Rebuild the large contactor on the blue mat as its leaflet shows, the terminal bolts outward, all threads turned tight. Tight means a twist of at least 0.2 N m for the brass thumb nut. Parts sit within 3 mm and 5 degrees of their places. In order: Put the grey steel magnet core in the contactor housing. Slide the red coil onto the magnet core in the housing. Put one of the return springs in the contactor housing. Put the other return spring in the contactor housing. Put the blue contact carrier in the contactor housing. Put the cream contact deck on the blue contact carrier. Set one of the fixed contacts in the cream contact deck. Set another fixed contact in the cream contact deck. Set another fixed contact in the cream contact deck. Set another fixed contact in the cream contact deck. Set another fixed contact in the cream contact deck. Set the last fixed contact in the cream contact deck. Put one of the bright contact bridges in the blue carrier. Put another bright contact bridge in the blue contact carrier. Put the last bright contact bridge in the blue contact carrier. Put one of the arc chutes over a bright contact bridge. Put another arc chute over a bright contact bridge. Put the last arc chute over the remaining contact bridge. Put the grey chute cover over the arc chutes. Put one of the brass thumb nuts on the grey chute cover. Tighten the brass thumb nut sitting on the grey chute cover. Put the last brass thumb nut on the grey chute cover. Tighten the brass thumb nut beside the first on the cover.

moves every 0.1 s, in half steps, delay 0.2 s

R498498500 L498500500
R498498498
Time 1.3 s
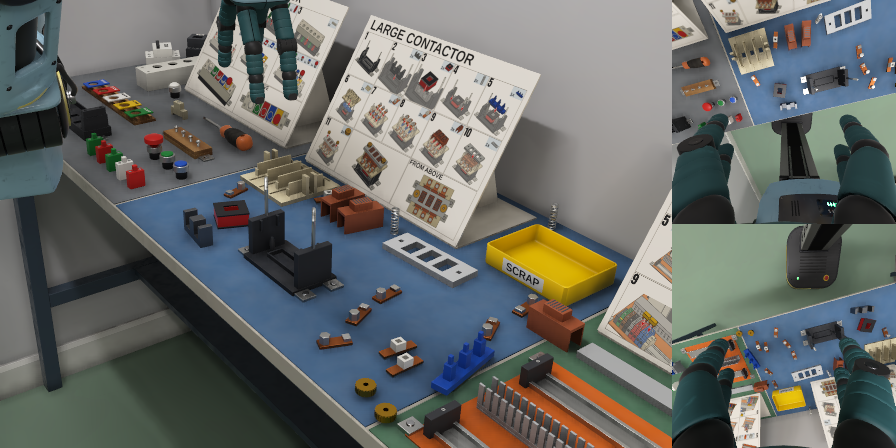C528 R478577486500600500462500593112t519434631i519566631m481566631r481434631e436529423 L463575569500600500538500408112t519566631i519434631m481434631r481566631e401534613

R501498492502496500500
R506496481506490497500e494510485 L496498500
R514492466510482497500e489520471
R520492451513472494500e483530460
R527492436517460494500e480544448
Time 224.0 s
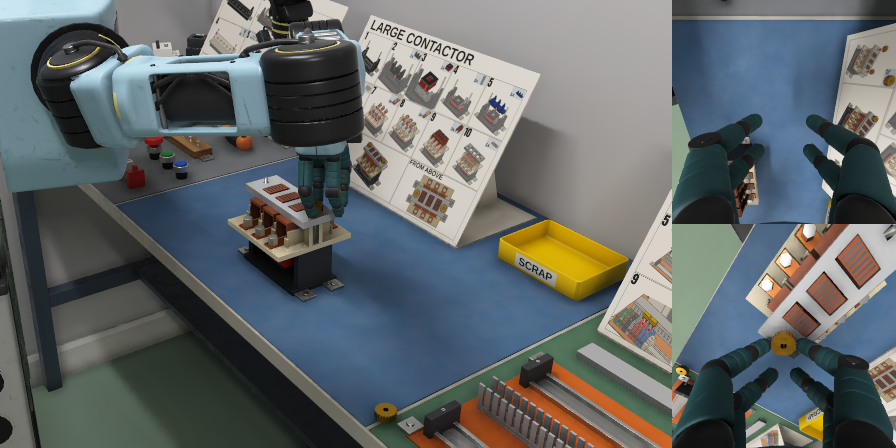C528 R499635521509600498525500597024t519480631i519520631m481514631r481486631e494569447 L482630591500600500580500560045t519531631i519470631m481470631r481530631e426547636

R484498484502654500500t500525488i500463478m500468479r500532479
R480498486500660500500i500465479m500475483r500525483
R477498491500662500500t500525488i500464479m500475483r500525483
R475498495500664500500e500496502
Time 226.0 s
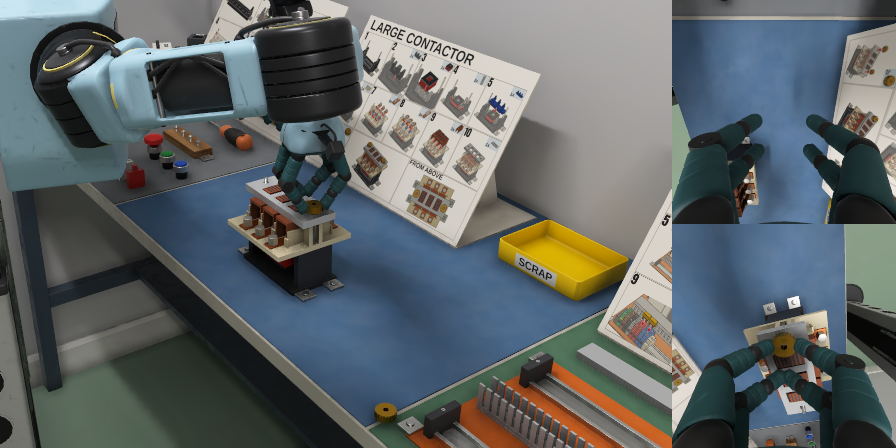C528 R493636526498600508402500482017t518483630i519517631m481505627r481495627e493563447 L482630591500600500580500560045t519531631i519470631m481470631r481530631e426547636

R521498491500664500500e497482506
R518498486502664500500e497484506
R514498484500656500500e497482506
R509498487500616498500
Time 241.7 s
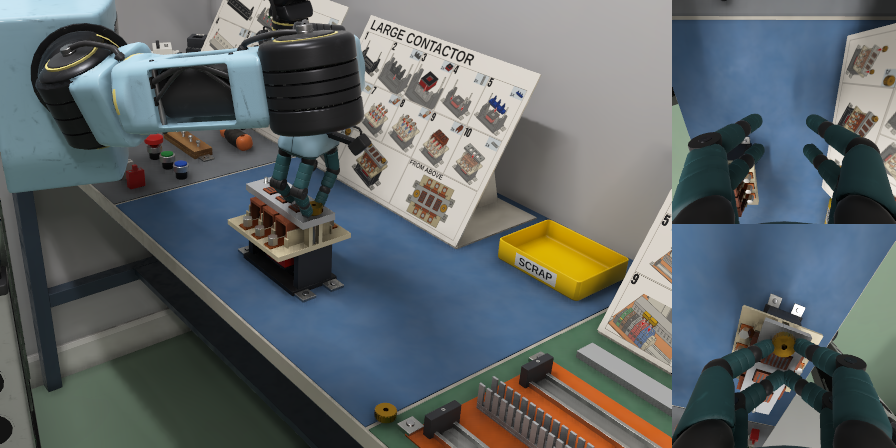C528 R491636525493600505436499423017t518483630i519517630m481505626r481495626e494566447 L482630591500600500580500560045t519531631i519470631m481470631r481530631e426547636

R504498504500560500500
R504498504500558500500
R504498502500558500500
R504498502500558498500
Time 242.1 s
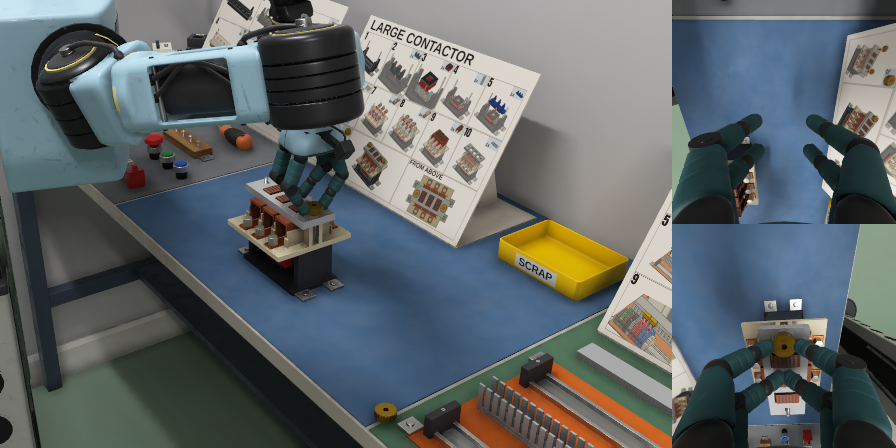C528 R492636526495600507413499450017t518483630i519517630m481505626r481495626e494565447 L482630591500600500580500560045t519531631i519470631m481470631r481530631e426547636

R506498501500558498500
R506498501500558498500e500492502
R506498501500558500500
R506498499500558500500
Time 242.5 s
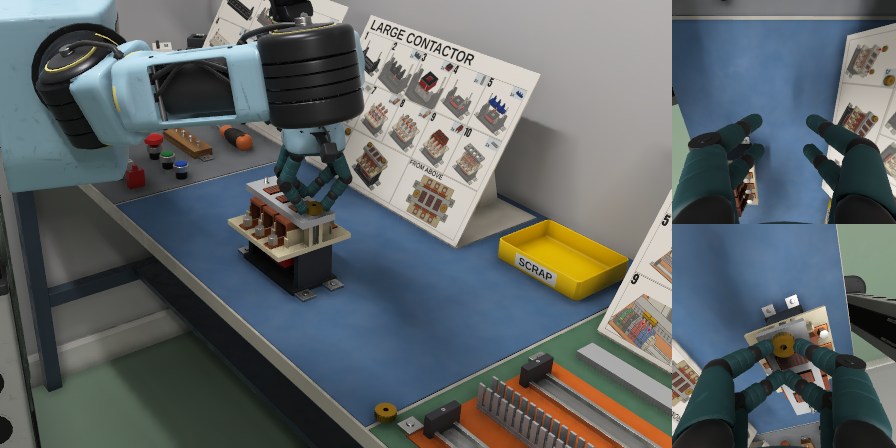C528 R493636526498600508402500479017t518483630i519517630m481505626r481495626e494565447 L482630591500600500580500560045t519531631i519470631m481470631r481530631e426547636

R506498499500558500500i499464478
R506498499500558498500i499464478
R506498497500558498500i499464478e498490502
R506498497500558500500i499464478
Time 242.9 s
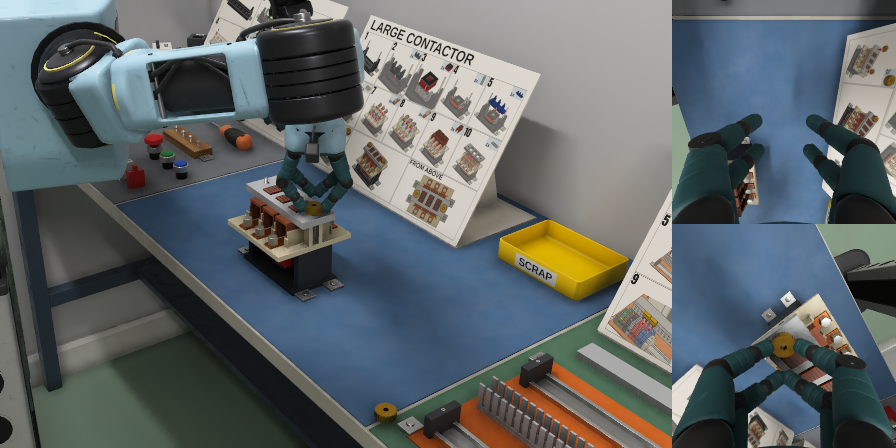C528 R494636527500600508400499509017t518483630i519517630m481505626r481495626e494564447 L482630591500600500580500560045t519531631i519470631m481470631r481530631e426547636

R506498497500558500500i498464478
R504498498500556500500i498464478
R502498498500542500500i498464478
R500498498i498464478
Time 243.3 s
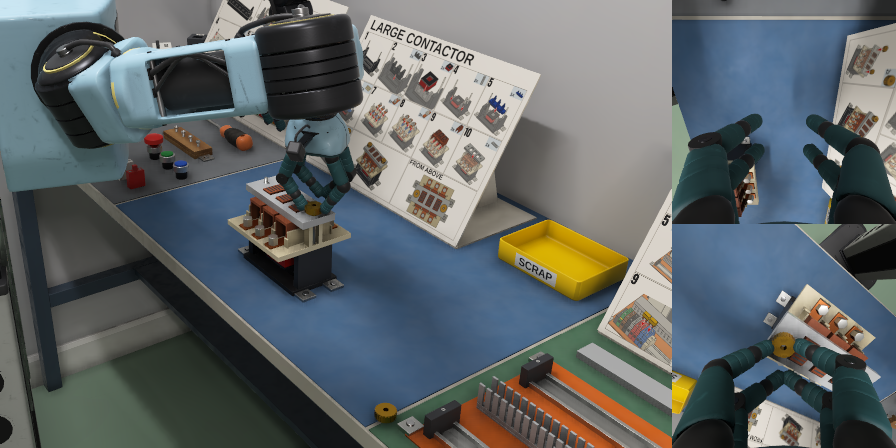C528 R496636526503600508408500539017t517483630i519517630m481505626r481495626e493563448 L482630591500600500580500560045t519531631i519470631m481470631r481530631e426547636

Rt502524488i498465478
Ri498465478
Ri498464478
Ri498464478
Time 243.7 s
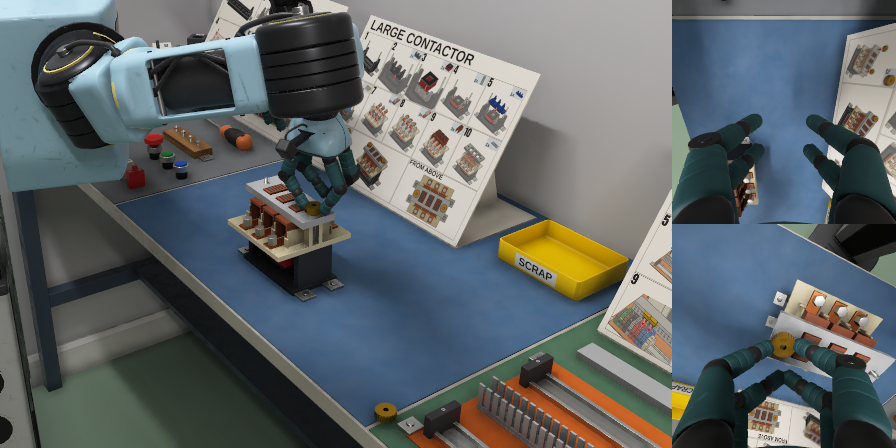C528 R496636526504600507414500551017t517483630i519517630m481505626r481495626e493563448 L482630591500600500580500560045t519531631i519470631m481470631r481530631e426547636

Rt501519492i498472486m500483490r500517490
Rt500507498i499490496m500494497r500506497
Rt500499500i500501500m500501500r500499500
Rt500497500i500503500m500503500r500497500
Rt500495500i500505500m500505500r500495500
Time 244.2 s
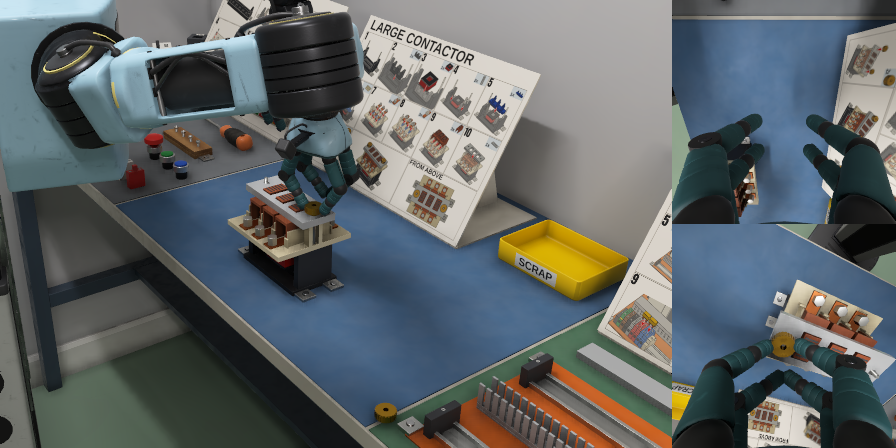C528 R496636526504600507414500551020t517482630i519518630m481506627r481494626e493563448 L482630591500600500580500560045t519531631i519470631m481470631r481530631e426547636

Rt501493500i500507500m500513502r500488502
Rt501493501i500508501m500514504r500486504
Rt501498501i500508501m500513504r500488504
R498496498r500492503
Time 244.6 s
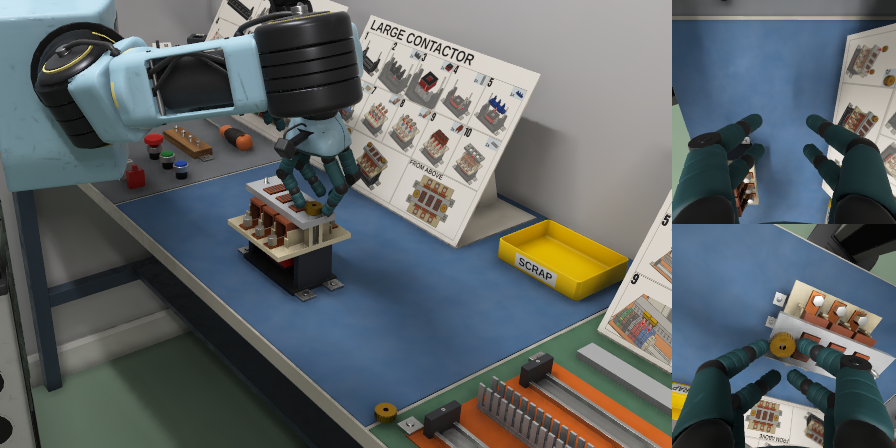C528 R496636526504600507415500552033t518474630i519523630m481516628r481484628e493563448 L482630591500600500580500560045t519531631i519470631m481470631r481530631e426547636

R498486500i500505500m500505501r500495501
R500472496
R504454481500492498500i500498500m500502500
R509446459500480498500
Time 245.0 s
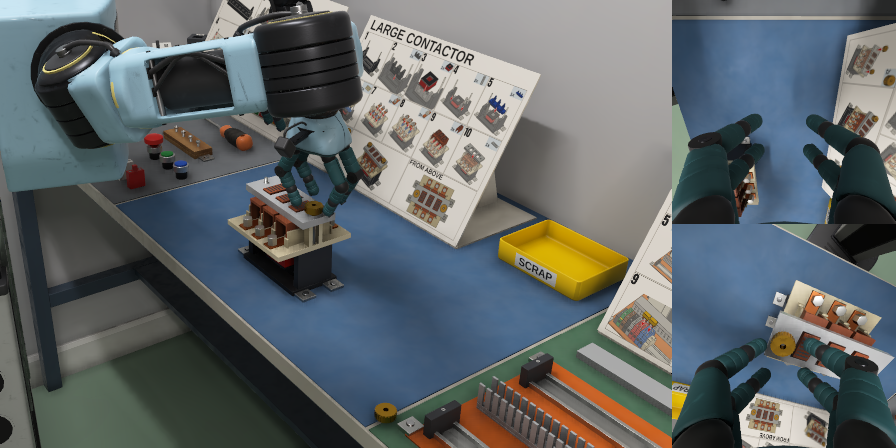C528 R496634526504600507415500552038t519475631i519529631m481524631r481476631e493562447 L482630591500600500580500560045t519531631i519470631m481470631r481530631e426547636

R518470417500462500500i500496500
R528506380500444500500
R535536355500432500500
R538554342500426500500
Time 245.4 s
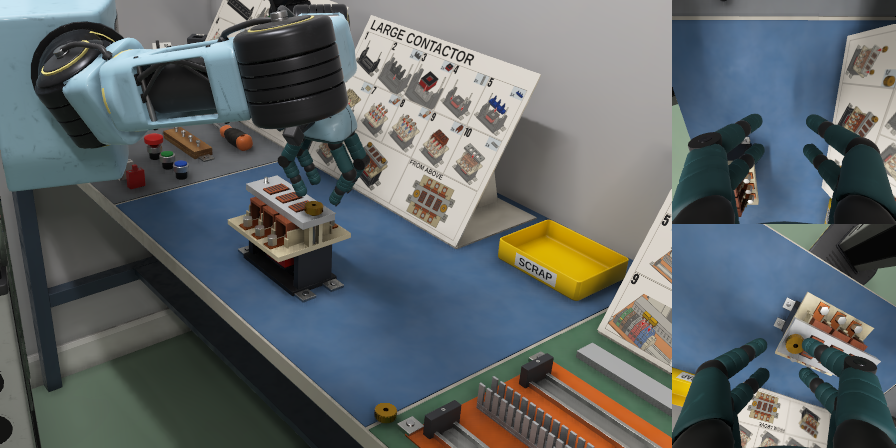C528 R499629516503600508407500538035t519475631i519526631m481525631r481475631e487565436 L482630592500600500580500560045t519531631i519470631m481470631r481530631e426547636

R537558338498424500500
R537560338498424500500
R537560338498424500500
R537562338498424498500
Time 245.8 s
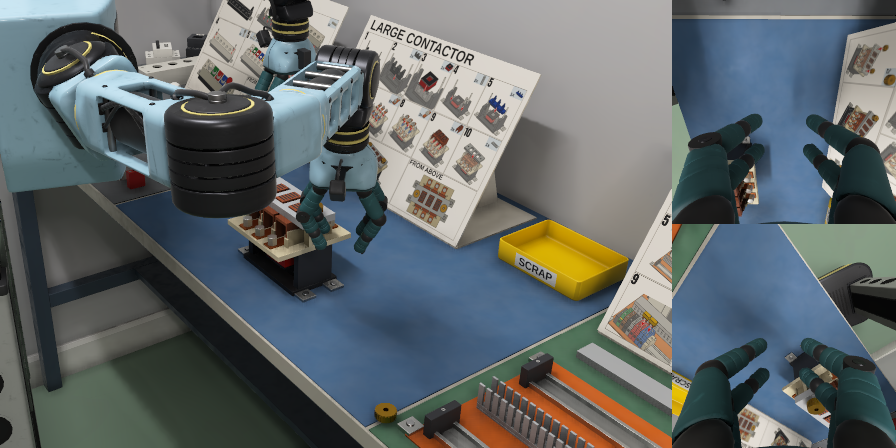C528 R505637492499600510400500498034t519475631i519525631m481525631r481475631e471578418 L482630591500600500580500560045t519531631i519470631m481470631r481530631e426547636

R537562338496424498500e415550466
R534562343496426498500
R529566368498438498500
R522570397498452500500
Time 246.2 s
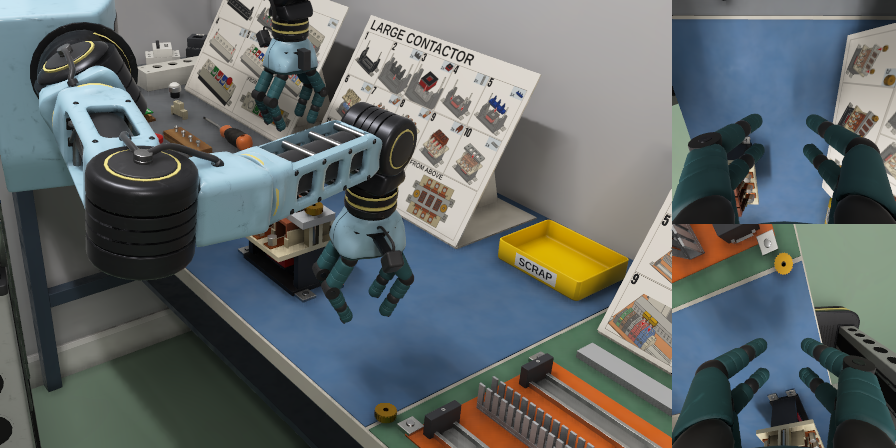C528 R512646467496600509409500459034t519475631i519525631m481525631r481475631e457586411 L482630591500600500580500560045t519531631i519470631m481470631r481530631e426547636

R512566434498468498500
R508554463
R502536484498492498500
hold
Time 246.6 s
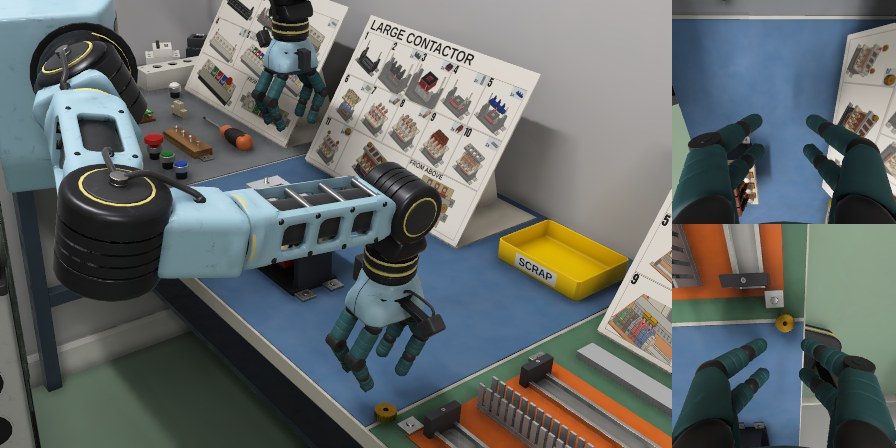C528 R515657454494600508420500441034t519475631i519525631m481525631r481475631e454588410 L482630591500600500580500560045t519531631i519470631m481470631r481530631e426547636

hold
hold
hold
hold
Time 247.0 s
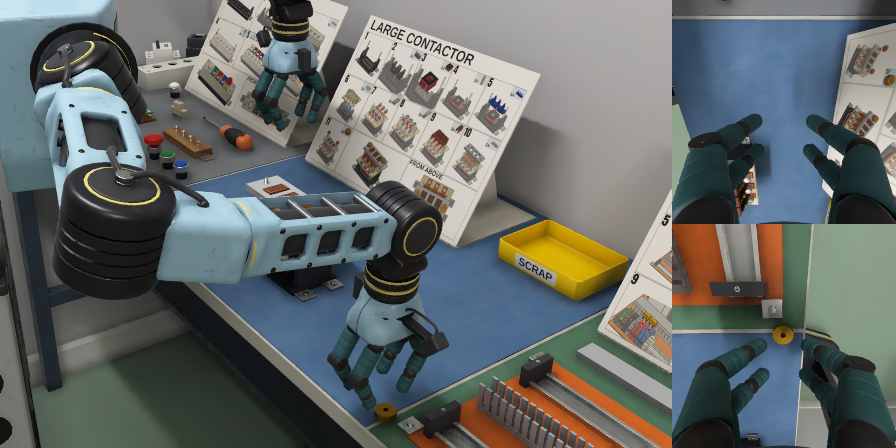C528 R515659453494600507420500440034t519475631i519525631m481525631r481475631e454588410 L482630591500600500580500560045t519531631i519470631m481470631r481530631e426547636

R498514502
R498528502e516486502
R500536502
R498532502
R498522502
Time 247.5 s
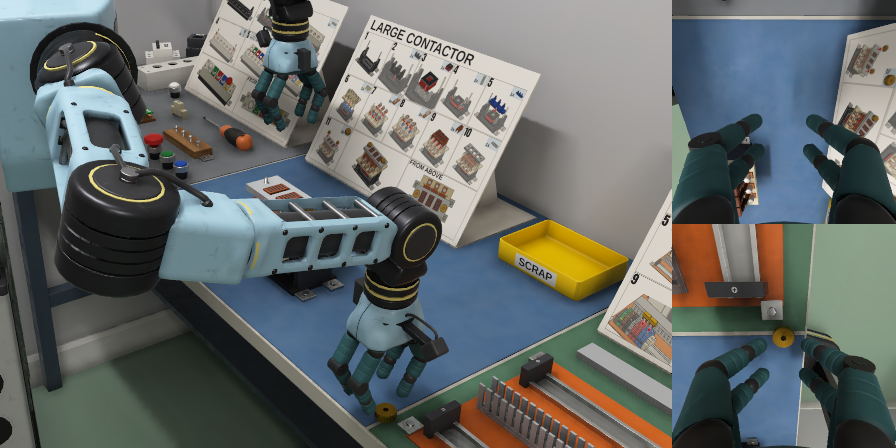C528 R515663453494600507420500440034t519475631i519525631m481525631r481475631e455586411 L482630591500600500580500560045t519531631i519470631m481470631r481530631e426547636

hold
hold
hold
hold
